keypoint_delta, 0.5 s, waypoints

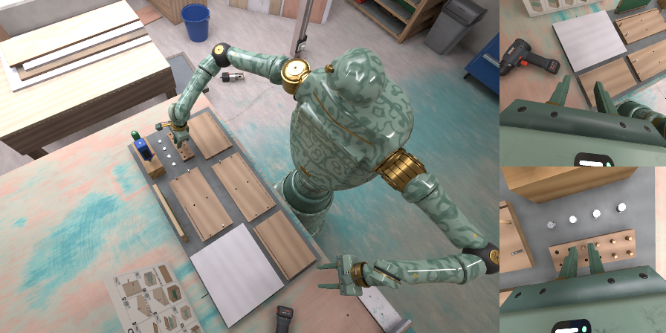R -300 1113 673, -21 97 -14, -56 0 83, 20. L 270 937 76, -64 77 2, 3 -1 100, 45. Base. Camera 1183, 3 89 45, 100 -4 0

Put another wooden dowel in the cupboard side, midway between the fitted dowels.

R500521502500499498500499498 L500500500 B500500499
